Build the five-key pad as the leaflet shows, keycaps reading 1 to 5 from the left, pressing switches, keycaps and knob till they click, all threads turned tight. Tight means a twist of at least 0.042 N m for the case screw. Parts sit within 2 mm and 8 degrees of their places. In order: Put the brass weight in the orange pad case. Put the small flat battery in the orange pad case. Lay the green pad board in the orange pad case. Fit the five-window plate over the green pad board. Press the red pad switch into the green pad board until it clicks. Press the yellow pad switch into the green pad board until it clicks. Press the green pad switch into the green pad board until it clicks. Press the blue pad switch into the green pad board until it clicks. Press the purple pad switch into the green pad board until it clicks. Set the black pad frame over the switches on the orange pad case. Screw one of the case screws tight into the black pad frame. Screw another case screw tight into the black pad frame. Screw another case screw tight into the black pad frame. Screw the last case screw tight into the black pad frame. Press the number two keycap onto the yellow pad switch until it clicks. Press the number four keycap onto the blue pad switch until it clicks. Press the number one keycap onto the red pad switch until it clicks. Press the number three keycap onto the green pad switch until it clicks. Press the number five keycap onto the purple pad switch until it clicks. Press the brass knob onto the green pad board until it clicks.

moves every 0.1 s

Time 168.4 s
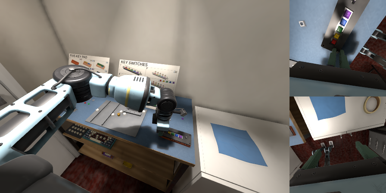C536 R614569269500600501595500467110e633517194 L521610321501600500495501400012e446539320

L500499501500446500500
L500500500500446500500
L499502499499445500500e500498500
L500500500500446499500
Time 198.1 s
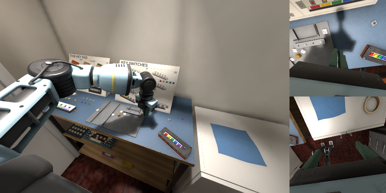C536 R614569269500600501595500467110e633517194 L505604343500600500579500439005e432534319

L539500467500456500500e531491499
L539500467500456500500e532494498
L539500468500455500500e533493496
L539500468500455499500e536492495
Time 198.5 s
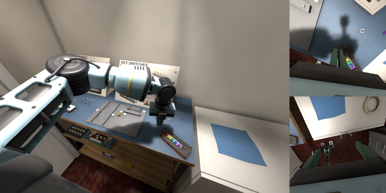C536 R614569269500600501595500467110e633517194 L522604328500600500600500502005e447530318

L538500469500456499500
L539500467500457500500
L540499468501458500500
L539501468500460499500e540494485
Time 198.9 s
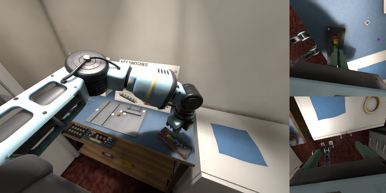C536 R614568269500600501595500467110e633516194 L539603314500600500579500562005e463528314

L538501469500463499500e537494483
L533502473500470499500
L523507481500480500500
L513506490500490500500
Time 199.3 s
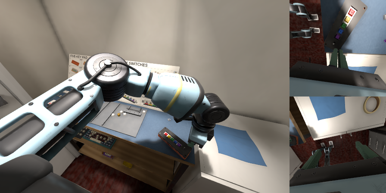C536 R614569269500600501595500467110e633517194 L552605304500600499549500587005e478528307

L504503496500496499500
hold
hold
hold
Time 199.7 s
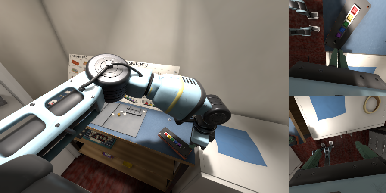C536 R614569269500600501595500467110e633517194 L552606303501600500548500588005e479528307

L501503500
L501506501
L501508501
L500509500
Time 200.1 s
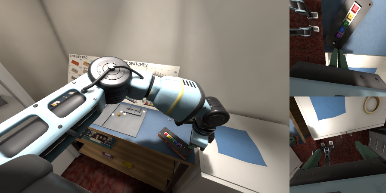C536 R614569269500600501595500467110e633517194 L553608303501600500548500588005e479530307

L500508500
L500506500
hold
hold
hold
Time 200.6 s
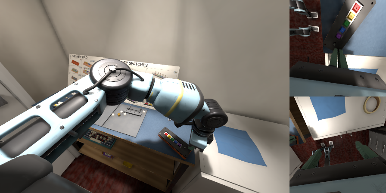C536 R614569269500600501595500467110e633517194 L553610303501600500548500588005e479531307

L500503500500523500500
L500503500501546500500e500507502
L500503500500553500500
L500502500500554501500e498508502
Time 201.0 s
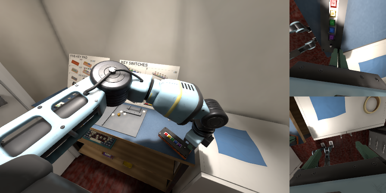C536 R614569269500600501595500467110e633517194 L553610304502600500586499551005e479533308

L500502499500554501500
L500502499500554500500e499507502
L499502499500554500500
L499502499500555500500
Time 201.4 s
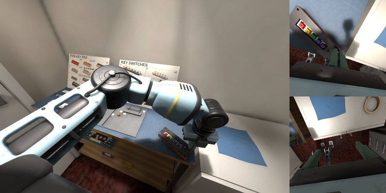C536 R614569269500600501595500467110e633517194 L553610303502600501596498472005e478536308

L499502499500554501500e499506501
L499502499500553501500
L498502500500554501500e500505501
L498502500500555501500
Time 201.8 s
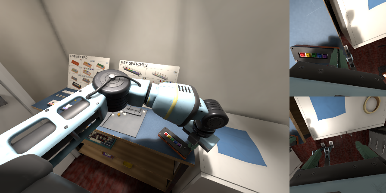C536 R614569269500600501595500467110e633517194 L553610303502600500546499411005e478539309

L498502500500555501500e499505501
L498502500500554501500
L498502501501554501500
L498502501501554501500e500503500
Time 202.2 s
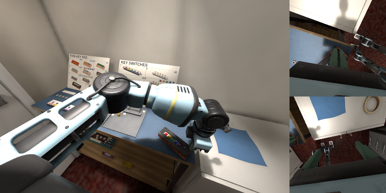C536 R614569269500600501595500467110e633517194 L553610303502600500466500406005e477541310

L498502502500554501500
L498502502500554500500
L498502502501554500500e499502501
L499502502501553500500
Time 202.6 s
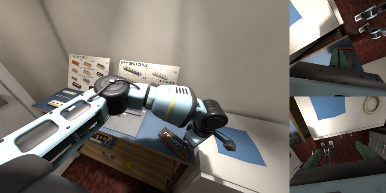C536 R614570269500600501595500467110e633517194 L553611303502600499408501461005e477543310

L499502502501554500500
L499502503501554500500e499503501
L500502503501554500500
L500502503501554500500
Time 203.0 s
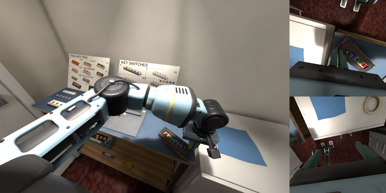C536 R614569269500600501595500467110e633517194 L553610303501600499408501540005e477544310

L500501503501554500500e500500500
L500501502501553500500
L501501502500554500500
L500501501500551500500e498503501
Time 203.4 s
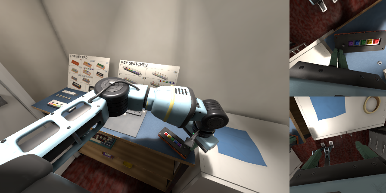C536 R614569269500600501595500467110e633517194 L553610303500600500467500594005e477545310

L501501500500531499500
hold
hold
hold
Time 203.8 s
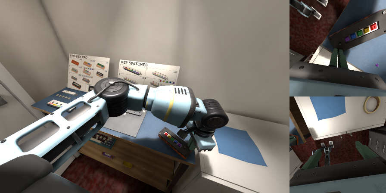C536 R614569269500600501595500467110e633517194 L553610303501600500493500600005e477545310

L501501500500500500510
L501501500500500500507
hold
hold
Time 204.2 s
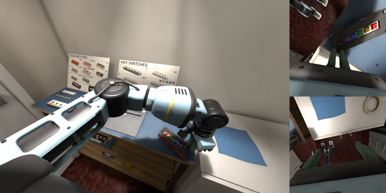C536 R614569269500600501595500467110e633517194 L553610303501600500493500600012e477545310

L500500500500488500500
L500500500500466500500e501497499
L500500500500451500500
L501500500500446499500
